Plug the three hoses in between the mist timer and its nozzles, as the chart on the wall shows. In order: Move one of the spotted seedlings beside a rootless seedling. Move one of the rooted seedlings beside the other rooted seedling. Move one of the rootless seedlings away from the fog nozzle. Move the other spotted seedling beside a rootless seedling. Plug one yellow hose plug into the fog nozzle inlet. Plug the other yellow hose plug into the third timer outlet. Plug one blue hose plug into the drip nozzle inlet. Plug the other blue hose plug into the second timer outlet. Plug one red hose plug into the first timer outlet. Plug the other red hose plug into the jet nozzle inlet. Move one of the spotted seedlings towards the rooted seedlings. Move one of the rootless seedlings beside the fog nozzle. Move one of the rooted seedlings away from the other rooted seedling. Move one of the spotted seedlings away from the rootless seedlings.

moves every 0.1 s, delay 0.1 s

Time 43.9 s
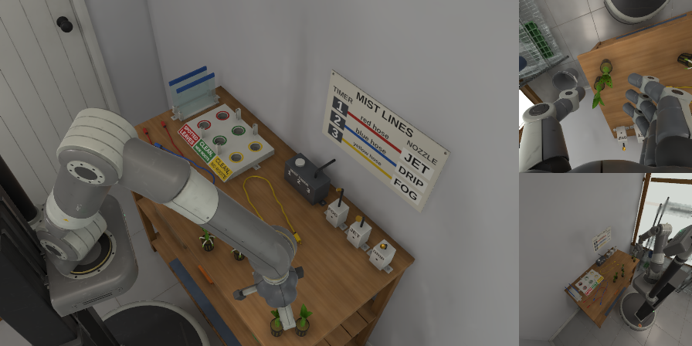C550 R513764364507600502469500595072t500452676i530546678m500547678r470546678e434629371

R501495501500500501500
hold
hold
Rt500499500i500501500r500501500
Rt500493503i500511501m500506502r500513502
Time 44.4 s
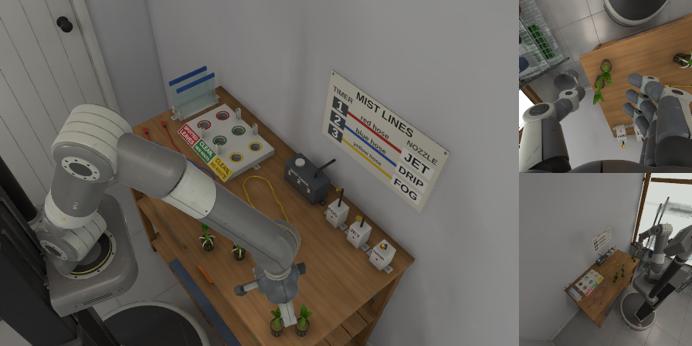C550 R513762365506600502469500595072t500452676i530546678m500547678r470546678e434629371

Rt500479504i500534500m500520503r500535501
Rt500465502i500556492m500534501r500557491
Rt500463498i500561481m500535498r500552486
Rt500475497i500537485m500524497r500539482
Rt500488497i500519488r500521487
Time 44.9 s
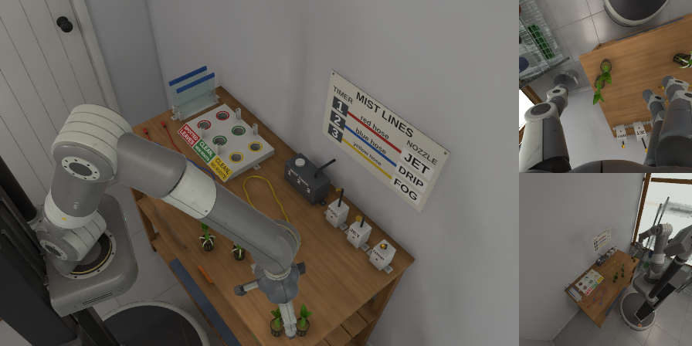C550 R513762365506600502469500595152t500412678i530614665m500587679r470610667e434629371

Rt500495498i500511491r500511492
Rr500507494
R500499502500501500500t500502499i500505496m500496500r500505496
R502496511500507500500t500511499m500488500
R505494523500513501500m500489500
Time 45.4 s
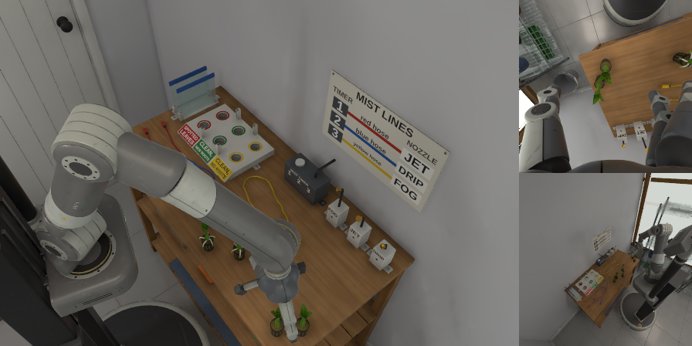C550 R513762367507600502473500596149t500413677i530625657m500585679r470624657e434628372

R512495536500519501500t500510499m500490499
R519497545500524500500t500508500m500489500
R523501551500527500500t500508500m500489500
R524505554499528499500t500507500m500488500
R520510556499528498500t500507500m500489500
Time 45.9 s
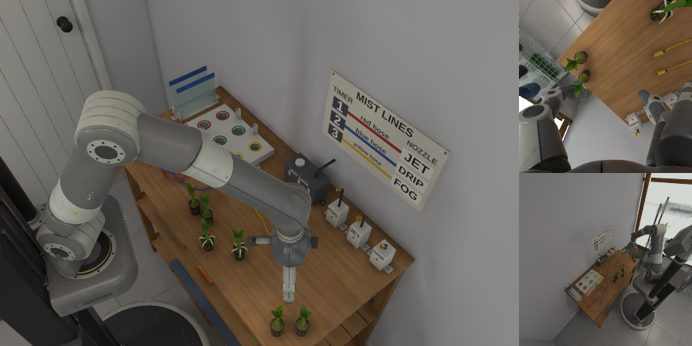C550 R522761388506600499514500599120t500425676i530625657m500568678r470625657e439630381

R514515557499528497500t500507500m500489500
R505520556499529497500t500507500m500488500
R496525554500529499500t500508500m500488500
R484529549502528501500t500509500m500488497
R476532543503527502500t500509500m500488491
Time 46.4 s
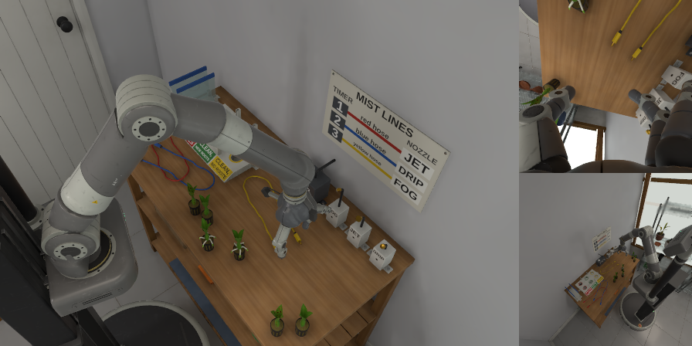C550 R525772419506600494565501576092t500435676i530625657m500550678r470625657e449637400

R474529537504525502500t500510500m500487485
R475524533505522503500t500510499m500489485
R482516527504518502500t500509500m500490491
R490509521503514501500t500511494m500490496
R495504512502508501500t500512488m500494499
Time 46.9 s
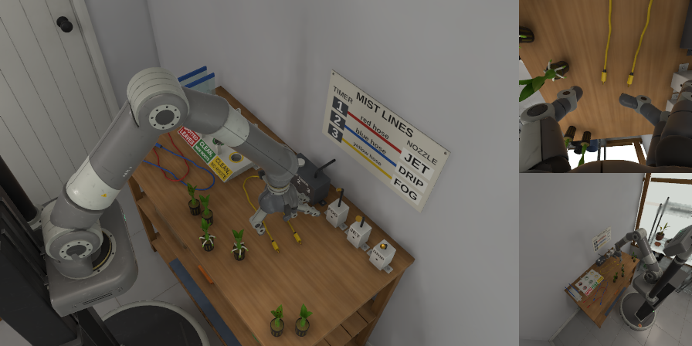C550 R512785438500600499591500540056t500450675i530625657m500530660r470625657e451642413

R498501504t500512485m500495500
Rt500512487m500495500
Rt500509492
Rt500507497m500497500
Rt500505499
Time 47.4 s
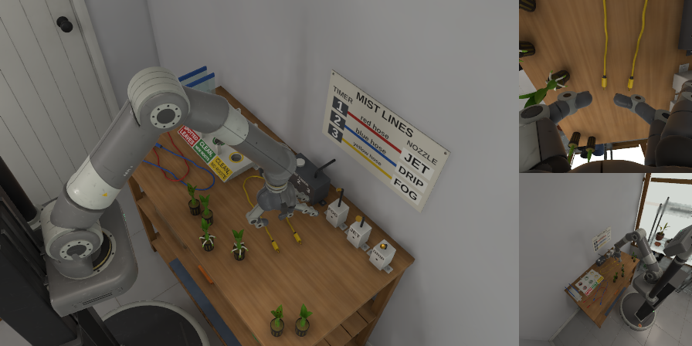C550 R512785439500600500592500539031t500468657i530625657m500523660r470625657e451642413

Rt500505501
Rt500502501
R500502500t500503499i500499501m500497498r500498502
R500512499t500501500i500499500m500499500r500501500
R500523499500501499500t500502499i500499501m500497499r500498501
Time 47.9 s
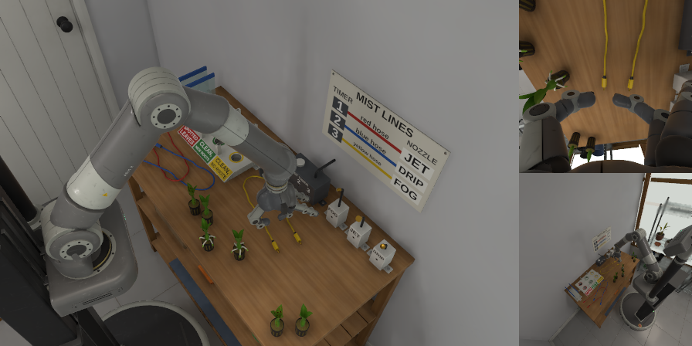C550 R512787439500600500592500539025t500473658i530624657m500521659r470624657e452643414

R500534499t500503500i500500499m500501501r500500499
R500541499t500502500i500502498m500499500
R500542499t500503501i500504497m500502501r500503497
R500539500t500502500i500503497r500503497
R500530500i500503497r500503497
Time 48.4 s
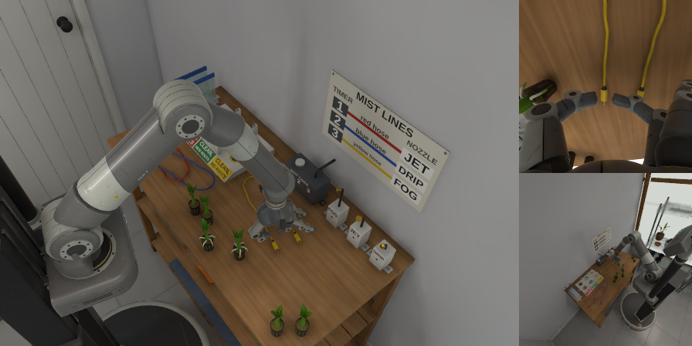C550 R512808439500600500593500538023t500476658i530623658m500521660r470619662e463656418

R500520500r500503497
R500510500r500506494
hold
R500499500500501500500
hold
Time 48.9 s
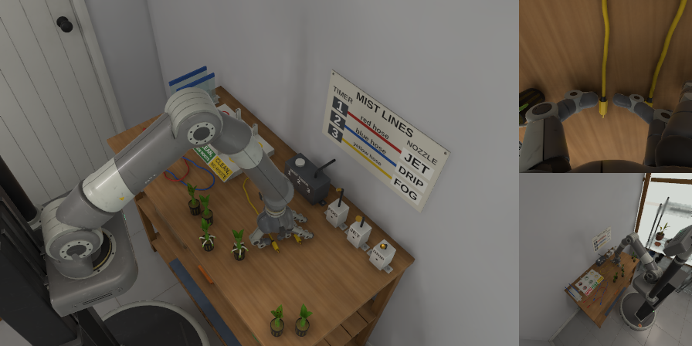C550 R512814439500600500593500537023t500476658i530624657m500522660r470618662e465660420

R500500500
Rt500504500m500496500
Rt500505500m500495500
Rm500495500
Rt500504500m500495500
Rt500503500m500495500
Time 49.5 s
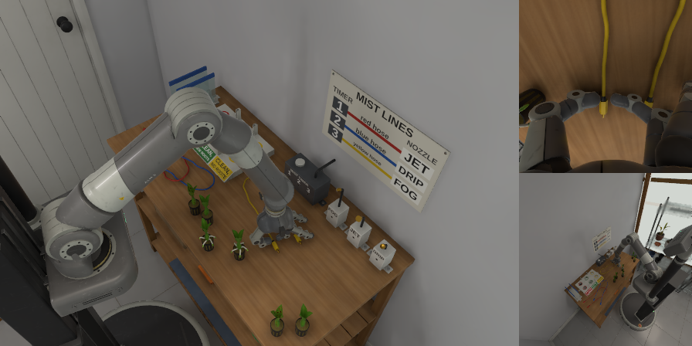C550 R512814439500600500593500537015t500480658i530624657m500518660r470619662e465660420

Rt500503500m500495500
Rt500504500m500495500
Rt500504500m500495500
Rt500504500m500495500
Rt500501499m500498499
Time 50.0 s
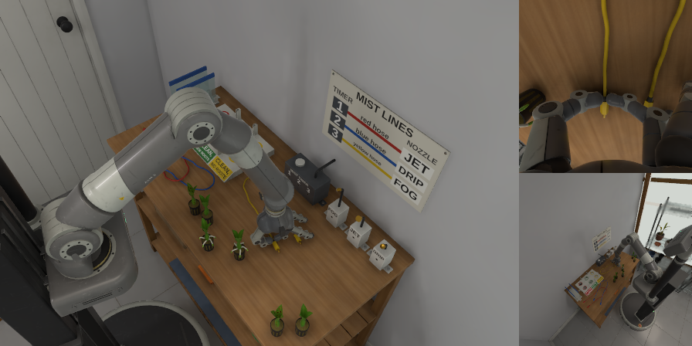C550 R512814439500600500593500537003t500484659i530624657m500510661r470619662e465660420

Rt500503497i500496503m500494496r500504497
Rt500506495i500493506m500490493r500499500
Rt500507495i500492506m500489493r500495504
Rt500508496i500492506m500488493r500492506
Ri500492506r500492506
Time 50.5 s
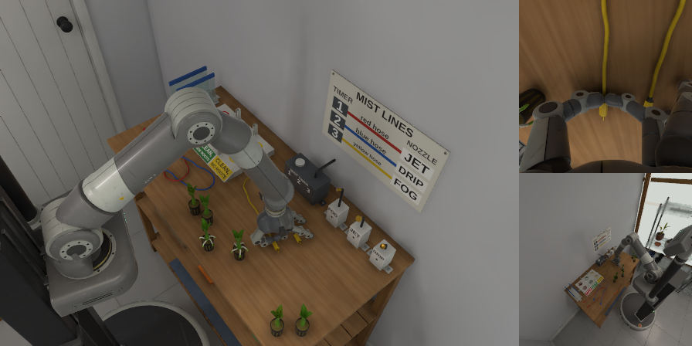C550 R512814439500600500593500537000t500485657i530617663m500509659r470617664e465660420

Ri500492505r500492505
Rt500508496i500492505m500487493r500492505
Ri500492505m500487492r500492505
Ri500492505r500492505
Ri500492505m500486492r500492505
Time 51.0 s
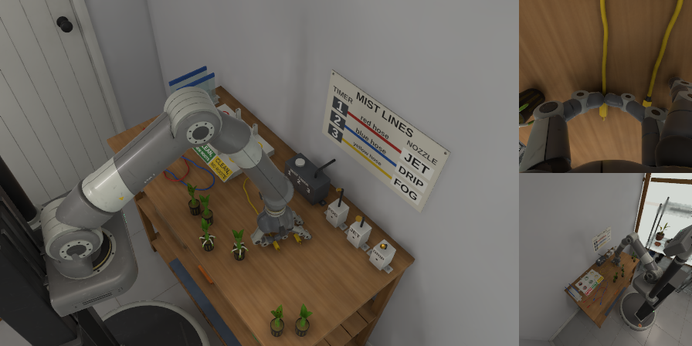C550 R512813439501600500593499537000t500486658i530609669m500508660r470609669e465659419

Rt500508495i500492505r500492505
R498500499i500492505r500492505
R498488499
R498474499t500509495i500492504r500495503
R500461500499499501500
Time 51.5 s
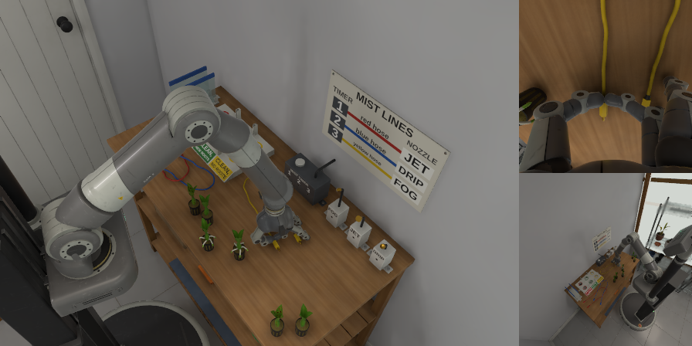C550 R512810439501600500593499537000t500486658i530601674m500508660r470602674e462655418

R501454501499498500500i500496502
R501447501499498500500
R500443501499498501500
R501441501498496500500
R502441502498495500500
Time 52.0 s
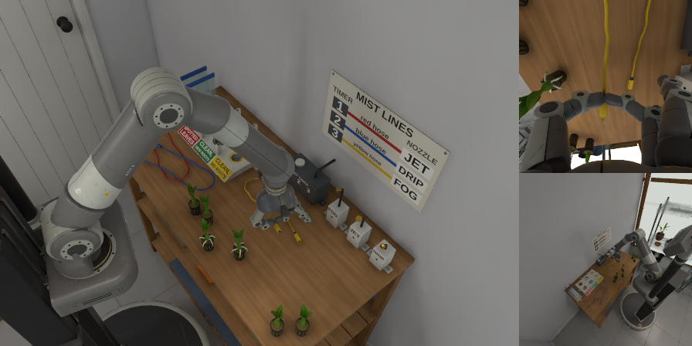C550 R512782439502600499591499541000t500486658i530596676m500508660r470601674e447639413

R503440503498495500500
R503441502497494499500
R503441503497493499500
R503441504497492499500
R505441504496490498500
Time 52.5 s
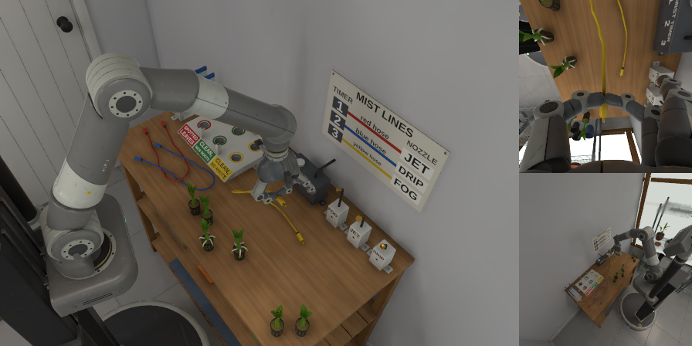C550 R513749441505600496586498551000t500486658i530596676m500508660r470601674e432629407

R505441504496489498500
R505441505496488497500
R505441506495487496500
R506441506495486496500
R507441507495485495500
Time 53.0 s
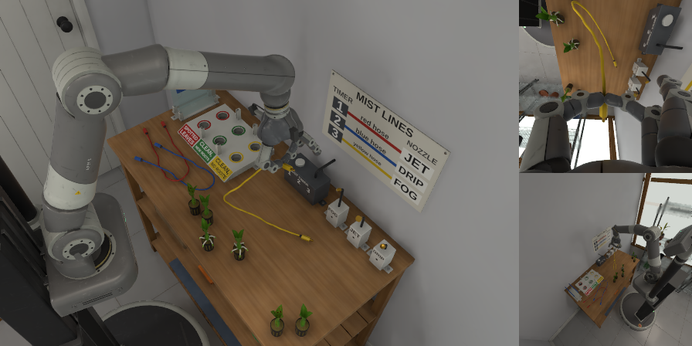C550 R515719443512599491574497568000t500486658i530596676m500508660r470601674e423625404

R508442507495483493500
R508442507495481492500
R508443507495480491500
R510445507495479490500
R510448507496479489500
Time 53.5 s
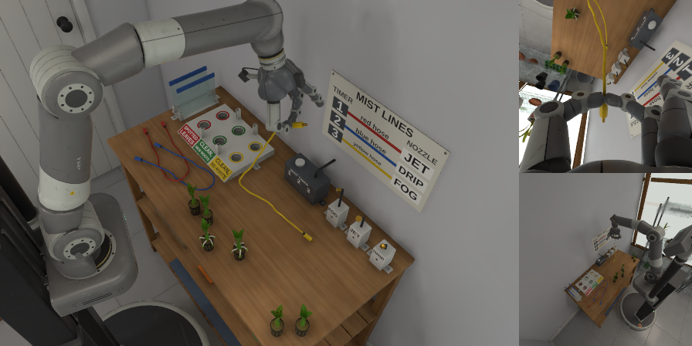C550 R520684447531595490542496591000t500486658i530596676m500508660r470601674e415622401

R510451507497480488500
R511455506498480486500
R512458506499480486500
R511462505501481486500
R512467504502482485500
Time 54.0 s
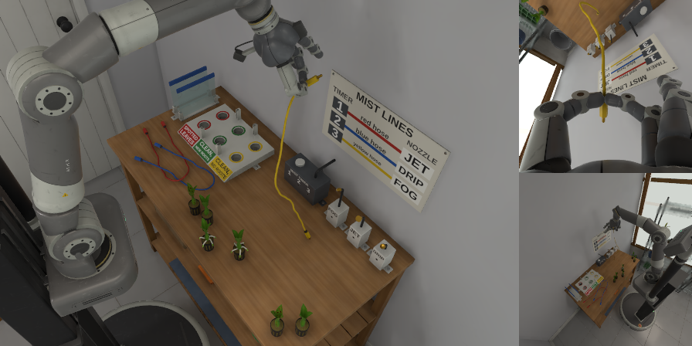C550 R527658451554584503503494600000t500486658i530596676m500508660r470601674e407619395

R514472502503482484500
R516479501505482485500
R519496496506483490500
R521515490506486495500
R518536487504492503500
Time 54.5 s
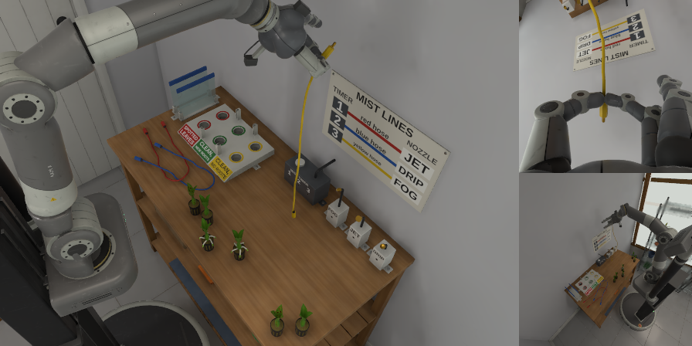C550 R535647453567569527471491595000t500486658i530596676m500508660r470601674e402618391

R512551487501497510500
R508558491499499512500
R506559493498498512500
R504558494497497512500
R504558495497497512500
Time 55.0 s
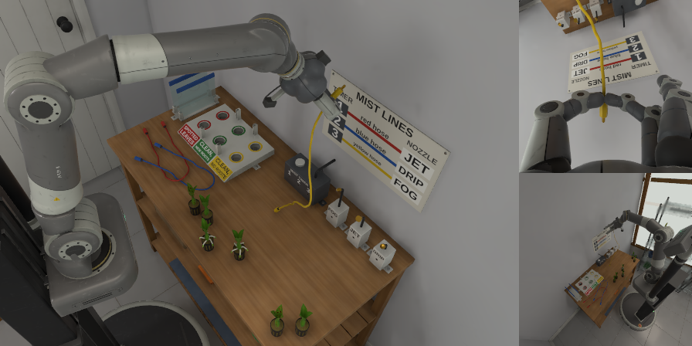C550 R541677447551579533464485592000t500486658i530596676m500508660r470601674e413620394

R504558497497496511500
R504559499497494510500
R504559499497494509500
R504558499497494509500
R504558499497493509500
